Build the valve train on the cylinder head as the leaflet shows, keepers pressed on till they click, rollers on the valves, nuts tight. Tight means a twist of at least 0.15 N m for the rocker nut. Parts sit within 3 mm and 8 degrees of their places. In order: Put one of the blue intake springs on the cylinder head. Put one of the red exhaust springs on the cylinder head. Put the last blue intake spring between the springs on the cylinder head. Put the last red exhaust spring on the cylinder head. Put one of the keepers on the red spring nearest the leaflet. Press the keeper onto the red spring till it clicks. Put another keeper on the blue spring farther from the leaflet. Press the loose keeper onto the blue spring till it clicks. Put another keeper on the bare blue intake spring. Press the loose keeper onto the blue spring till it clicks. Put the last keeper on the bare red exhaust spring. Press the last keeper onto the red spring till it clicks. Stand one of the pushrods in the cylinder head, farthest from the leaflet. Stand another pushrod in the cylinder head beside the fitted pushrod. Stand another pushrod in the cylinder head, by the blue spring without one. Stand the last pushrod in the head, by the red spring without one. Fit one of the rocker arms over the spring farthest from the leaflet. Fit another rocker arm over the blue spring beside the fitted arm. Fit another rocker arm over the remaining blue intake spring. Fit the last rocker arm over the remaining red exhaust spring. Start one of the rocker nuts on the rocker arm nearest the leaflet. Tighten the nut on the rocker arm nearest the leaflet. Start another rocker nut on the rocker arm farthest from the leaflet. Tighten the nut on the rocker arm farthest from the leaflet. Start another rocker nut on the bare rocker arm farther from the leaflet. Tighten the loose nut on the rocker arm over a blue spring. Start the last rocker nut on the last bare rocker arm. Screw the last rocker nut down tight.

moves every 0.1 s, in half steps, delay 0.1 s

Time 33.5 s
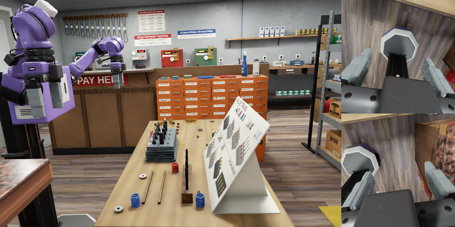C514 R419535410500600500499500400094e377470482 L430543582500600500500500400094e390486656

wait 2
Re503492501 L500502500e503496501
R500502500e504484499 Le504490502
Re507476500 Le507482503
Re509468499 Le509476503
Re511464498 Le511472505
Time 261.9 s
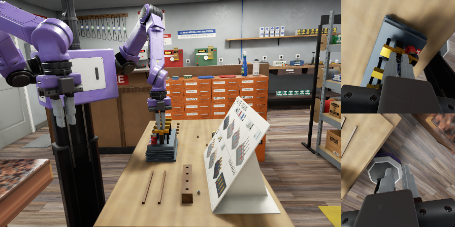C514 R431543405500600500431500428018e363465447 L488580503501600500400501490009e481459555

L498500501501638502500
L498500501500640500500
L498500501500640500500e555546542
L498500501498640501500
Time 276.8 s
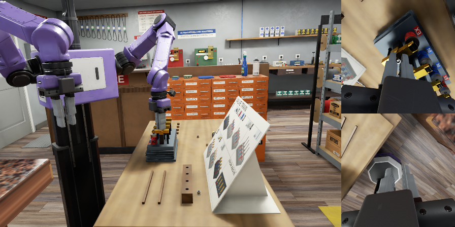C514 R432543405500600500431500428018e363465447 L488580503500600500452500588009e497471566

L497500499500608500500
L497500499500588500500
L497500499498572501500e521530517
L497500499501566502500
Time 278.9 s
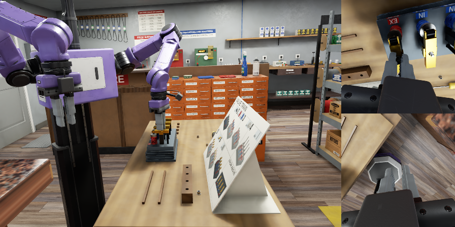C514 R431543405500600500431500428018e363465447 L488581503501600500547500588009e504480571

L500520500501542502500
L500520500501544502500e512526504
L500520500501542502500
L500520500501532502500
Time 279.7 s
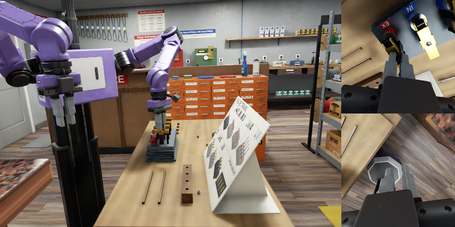C514 R431543405500600500431500428018e363465447 L488581503500600500571500570010e505483573

L500520500501516502500
L500520500501526502500
L500520500501526502500
hold
hold
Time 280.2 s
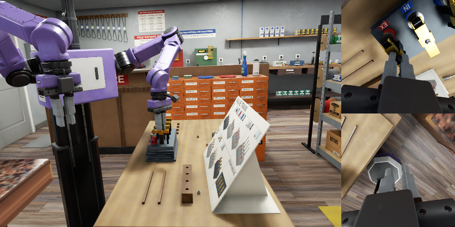C514 R431543405500600500431500428018e363465447 L488581503500600500578500562010e506484573

hold
hold
L500508500
L500498500
L500496500
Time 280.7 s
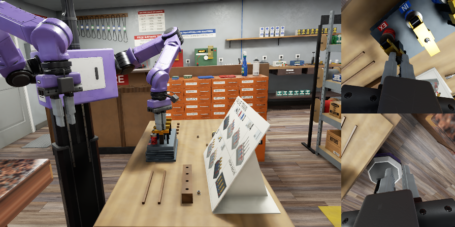C514 R431543405500600500431500428018e363465447 L488581503500600500579500561010e506484573

L500496500500502500500
hold
hold
hold
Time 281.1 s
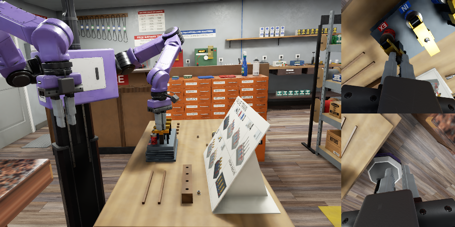C514 R431543405500600500431500428018e363465447 L488581503500600500579500561010e506484573

hold
hold
L500496500500500500510
L500496500500500500507
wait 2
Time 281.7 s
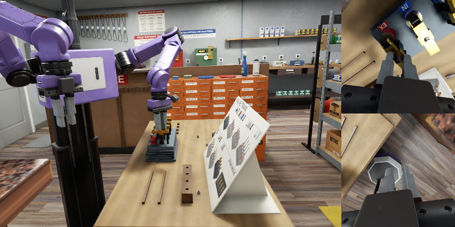C514 R431543405500600500431500428018e363465447 L488580503500600500579500561017e506483574

L500498500
L500484500
L500468500
L498454501
L498452501
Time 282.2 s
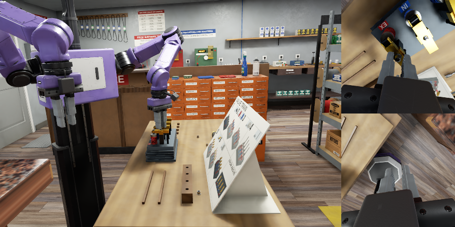C514 R432543405500600500431500428018e363465447 L488577503500600500579500561017e505481575

L498466501
L500482500
hold
hold
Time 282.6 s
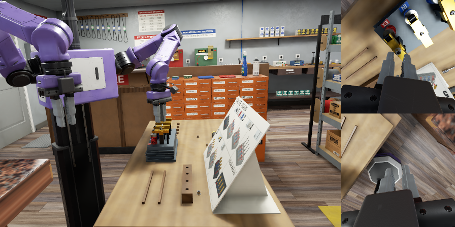C514 R431543405500600500431500428018e363465447 L488571503500600500579500561017e504480577

hold
hold
B500500502
B500500508
B500500518
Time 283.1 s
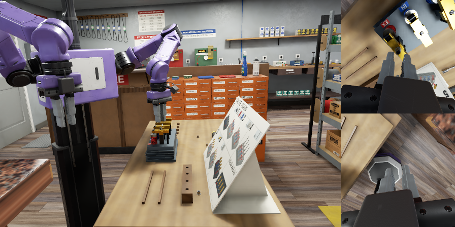C514 R432543405500600500431500428018e363465447 L488571503500600500579500561017e504479577

B500500529
R504500502 L502500503 B500500539
B500500547
L502500503 B500500555
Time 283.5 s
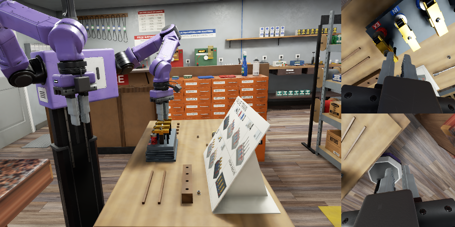C514 R442543409500600500436500423018e371465446 L491571511500600500575500566017e502479586

R502500503 B500500563
L499500503 B500500570
B500500575
R501498502 B500500579
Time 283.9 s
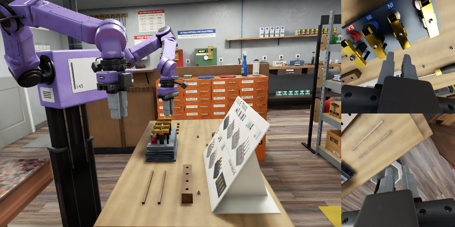C514 R470543424500600500453500412018e396465446 L498571534500600500560500580017e492480613

B500500582
B500500585
B500500586
B500500586
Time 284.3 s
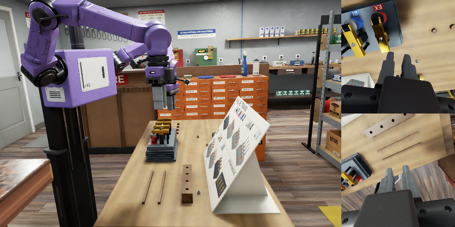C514 R499543449500600500475500403018e421465453 L499571562500600500539500592017e475480637

B500500585
B500500583
R498500501 B500500579
B500500574
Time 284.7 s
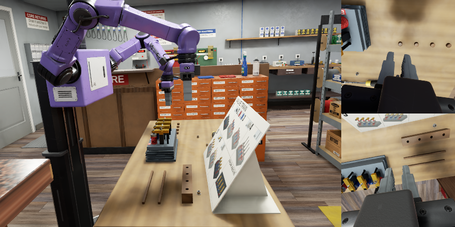C514 R520543480500600500499500400018e444465465 L494571590500600500516500599017e452480657

B500500568
B500500561
B500500554
R499500496 B500500546
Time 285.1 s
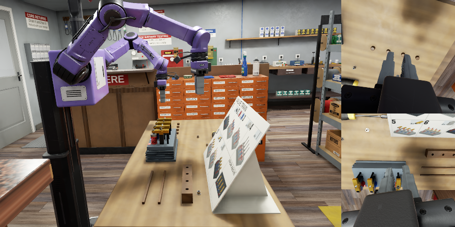C514 R532543507500600500518500402018e459465478 L485571610500600500498500600017e433480668

B500500536
L501500497 B500500526
B500500517
R499500496 L502500496
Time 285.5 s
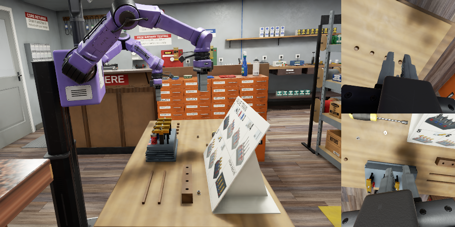C514 R535543522500600500527500404018e465465484 L479571620500600500488500599017e423480672

Le501506502
hold
hold
hold
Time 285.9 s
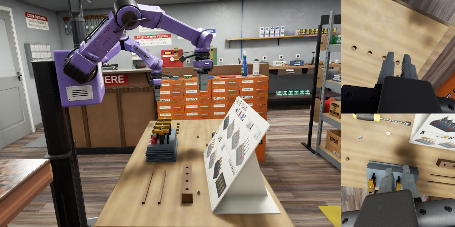C514 R536543522500600500528500404018e465465484 L479571620500600500487500599017e423480672

hold
R500512510500486500500
R499530523500468500508
R496558544500440500500
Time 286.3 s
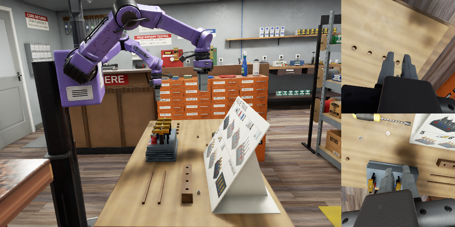C514 R536544523500600500531500405018e466466484 L479571620500600500487500599017e423480672

R497578563500416500500
R496596575500400500500
R496602580500392500500e549568525
R495606581502390499500e548576528
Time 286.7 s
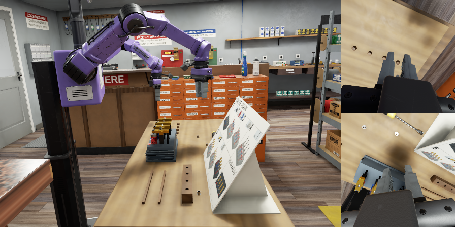C514 R535557533500600500571500430026e472474488 L479571620500600500487500599017e423480672

R495606581502390499500e544580533
R494608579502390499500e540582541
R495608578502392499500e534584547
R495610578502394499500e530590552
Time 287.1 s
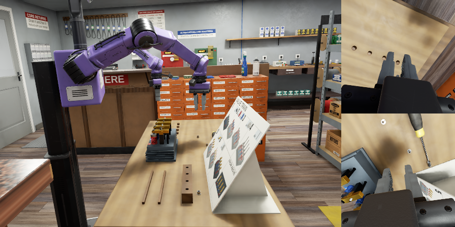C514 R534575546499600500599501485026e479488495 L479571620500600500487500599017e423480672

R497610577502398499500e524598554
R496610573502402499500
R495606564502412499500
R497588548501434497500
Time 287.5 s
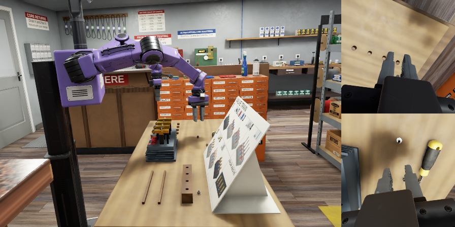C514 R533593559499600500590501543026e483504504 L479572620500600500487500599017e423480672

R497566531501458497500
R498538516501480497500
hold
R501504502502498499500
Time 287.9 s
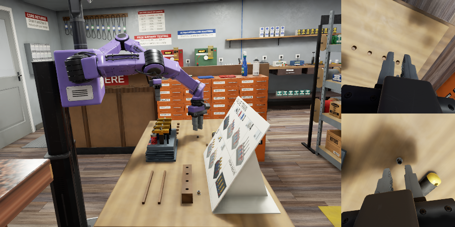C514 R533604564499600500577501563026e483511509 L479572620500600500487500599017e423480672

R502500499
hold
hold
hold
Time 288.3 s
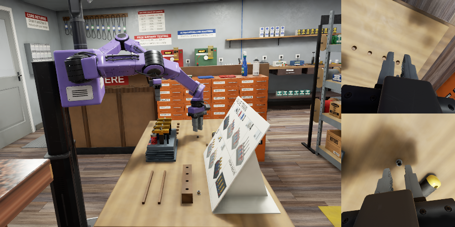C514 R533604564500600500577500564026e483511509 L479572620500600500487500599017e423480672

hold
R499498503
hold
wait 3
R501508502500498500500
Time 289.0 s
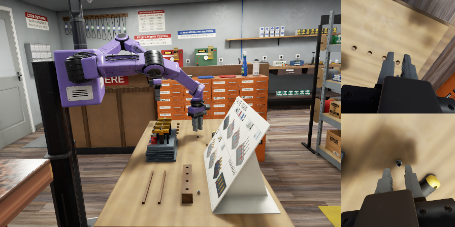C514 R533604564500600500577500564026e483511509 L479572620500600500487500599017e423480672

R502514503
R502524503
R501530502
R500536500
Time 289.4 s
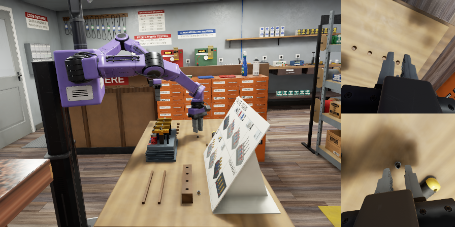C514 R533607565500600500576500564026e482514510 L479571620500600500487500599017e423480672

R500536500
R498532501
R500524500
R500516500
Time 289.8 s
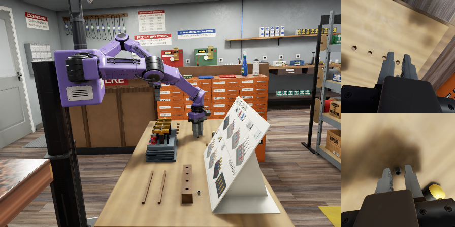C514 R533613565500600500576500564026e482517512 L479571620500600500487500599017e423480672

hold
hold
R500500500500498500474
hold
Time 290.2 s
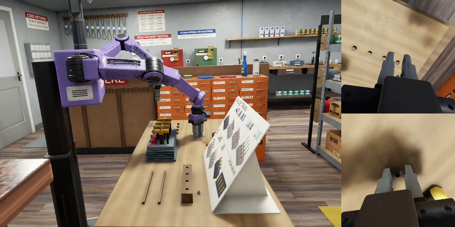C514 R533614565500600500576500565024e482518512 L479571620500600500487500599017e423480672

hold
hold
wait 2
R497482499
R493460497500494500500
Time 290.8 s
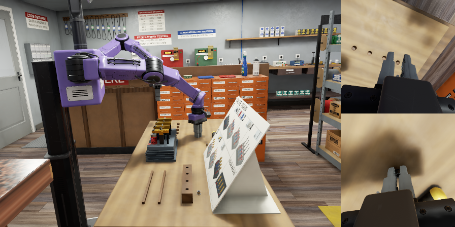C514 R533614565500600500576500565009e482518512 L479572620500600500487500599017e423480672

R481426494500474500500e508438458
R465400485500450500500e508418437
R444388478500422500500e504412417
R426388470498400501500e497416410
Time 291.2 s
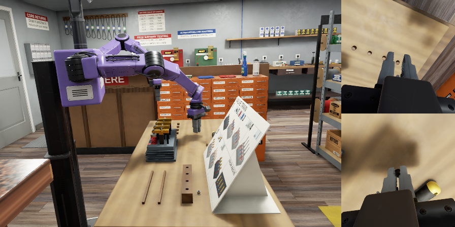C514 R530602564501600500564499577009e483506503 L479572620500600500487500599017e423480672

R417398467498384501500e490430407
R413408465498378501500e486444412
R411422466499376503500e482458413
R411432466499374503500e482474420
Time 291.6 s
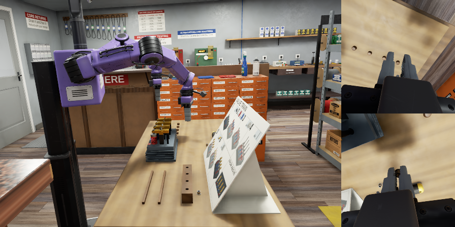C514 R517585558501600500505500600009e481495488 L479572620500600500487500599017e423480672

R411440466499374503500e480484421
R410448464498374501500e480494429
R413456465498376501500e480500431
R417468467498382501500e481506440
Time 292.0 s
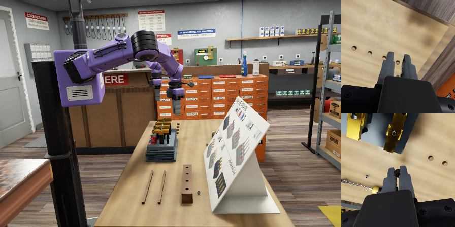C514 R502575553501600501438500579009e478493475 L479571620500600500487500599017e423480672

R432488474498404501500e487512456
R450504481498432501500
R473510489498462501500
R488506496499482503500
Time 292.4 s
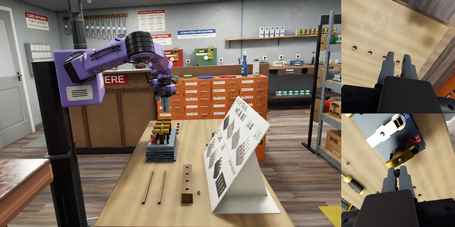C514 R491573549501600500407501537009e476495469 L479571620500600500487500599017e423480672

R497502499
hold
hold
R501506497
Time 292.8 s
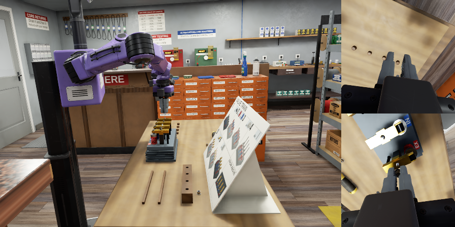C514 R491573548500600500405500532009e476495469 L479571620500600500487500599017e423480672

R501512497
R501516497
R500516500
R500518500
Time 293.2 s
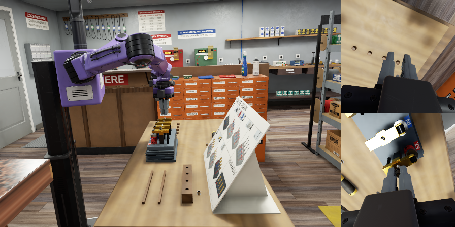C514 R491575548500600500405500532009e476496469 L479571620500600500487500599017e423480672

R500518500
R500518500
R500516500
hold
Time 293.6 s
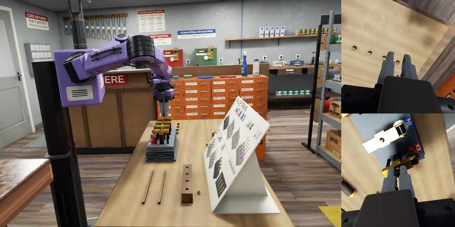C514 R491578548500600500405500532009e477497470 L479571620500600500487500599017e423480672

R500506500502500499500
R500502500
hold
hold
R500500500500544500500e500492507
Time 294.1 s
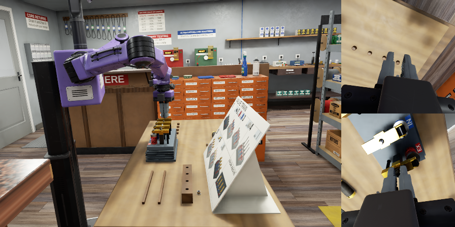C514 R491579548500600500405500532009e477498469 L479571620500600500487500599017e423480672

R500500500500590500500
R500500500500626500500e497470514
R500500500500636500500
R500500500500638500500e496466515
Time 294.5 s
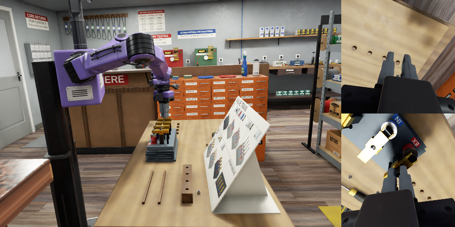C514 R491579548500600500432500573009e476493471 L479571620500600500487500599017e423480672

R500500500500638500500
R500500500498638501500e496464522
R500500500498638501500
R500500500498640501500e494460526
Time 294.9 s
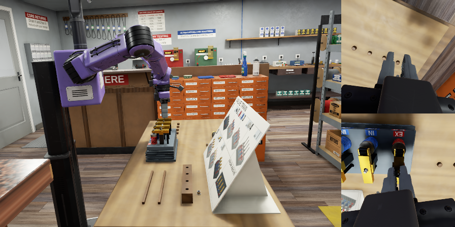C514 R491579548500600500504500600009e475487474 L479571620500600500487500599017e423480672

R500500500498640501500
R498500501498640501500e490458531
R498500501497638499500
R498500501497638499500e486456533
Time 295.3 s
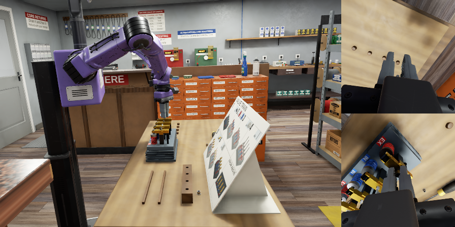C514 R491579548500600500575500566009e474480479 L479572620500600500487500599017e423480672

R498500501500638500500
R498500501500640500500
R500500500500640500500
R501500502500640500500e476454550
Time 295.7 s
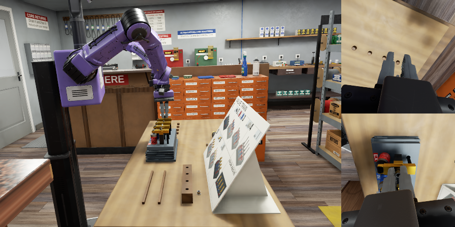C514 R491579548500600500600500493009e470472486 L479571620500600500487500599017e423480672

R501500502500640500500
R501500502500638500500
R501500502500638500500e470458559
R501500502499638498500
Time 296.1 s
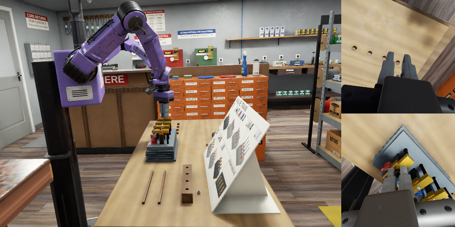C514 R491579548499600500564501423009e466464495 L479571620500600500487500599017e423480672

R501500502499640498500e467466561
R501500502499640498500
R501500502500640500500
R500500500500638500500
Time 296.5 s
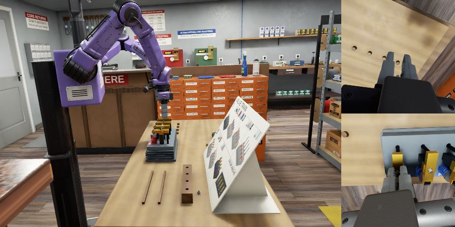C514 R491579548500600500499500400009e462460502 L479572620500600500487500599017e423480672

R500500500500638500500
R500500500499638498500e463486559
R500500500499638498500
R500500500499638498500
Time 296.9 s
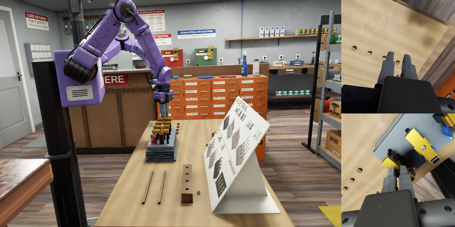C514 R491579548500600500427500432009e455457513 L479571620500600500487500599017e423480672

R500500500499638498500
R500500500499638498500
R500500500499632498500
R500500500499594498500
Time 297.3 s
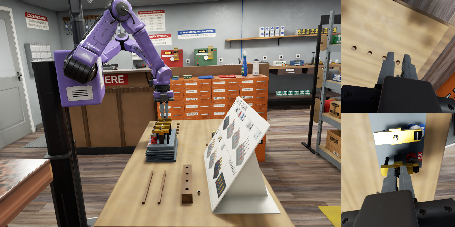C514 R491579548500600500401500515009e448456525 L479571620500600500487500599017e423480672

R500500500499550498500
hold
R500500500500504500500
hold
